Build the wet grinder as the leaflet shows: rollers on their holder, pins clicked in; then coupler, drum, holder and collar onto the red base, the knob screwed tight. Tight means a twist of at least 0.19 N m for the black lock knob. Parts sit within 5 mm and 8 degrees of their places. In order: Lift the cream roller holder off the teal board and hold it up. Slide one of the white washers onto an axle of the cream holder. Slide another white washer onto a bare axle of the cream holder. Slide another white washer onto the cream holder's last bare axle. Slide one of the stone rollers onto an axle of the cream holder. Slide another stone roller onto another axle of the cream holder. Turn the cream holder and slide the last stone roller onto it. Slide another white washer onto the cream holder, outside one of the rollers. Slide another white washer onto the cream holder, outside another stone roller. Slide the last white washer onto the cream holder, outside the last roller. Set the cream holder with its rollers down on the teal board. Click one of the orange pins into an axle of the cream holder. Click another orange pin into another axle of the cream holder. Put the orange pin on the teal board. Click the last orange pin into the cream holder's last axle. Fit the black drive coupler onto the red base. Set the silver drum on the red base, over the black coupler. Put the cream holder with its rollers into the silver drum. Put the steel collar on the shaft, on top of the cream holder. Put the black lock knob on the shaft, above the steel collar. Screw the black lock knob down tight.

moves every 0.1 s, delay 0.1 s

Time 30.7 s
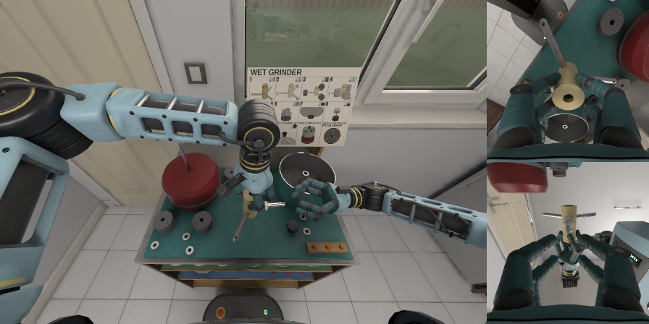C547 R537603306400496493507500400031t519477631i519524631m481523631r481477631e622565252 L503595303499600500433499574018t519518630i519483630m481484630r481516630e428533295

Li504539474m505538475r505462475
Li504539474m505538475r505462475
Li505539474m505538475r505462475
Li505539474m505538475r505462475
Li505539474m505538475r505462475 B500504503
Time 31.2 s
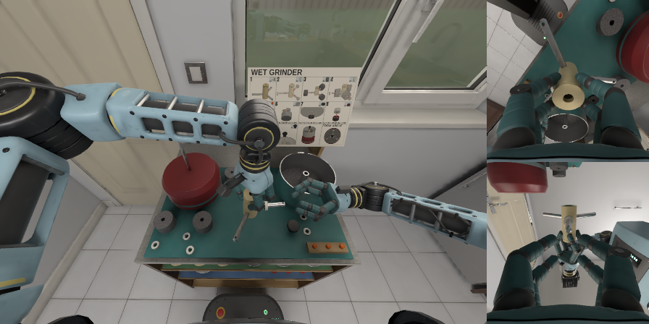C547 R538603306400496493507500400031t519477631i519524631m481523631r481477631e622565252 L503595303499600500433499574018t519518630i519483630m481484630r481516630e428533295

Li505539474m505538475r505462475 B500514511
Li505539474m505538475r505462475 B500529523
Li505539474m505538475r505462475 B499543534
Li505539473m505538474r505462474 B498553541
Li505539473m505538474r505462474 B497557544
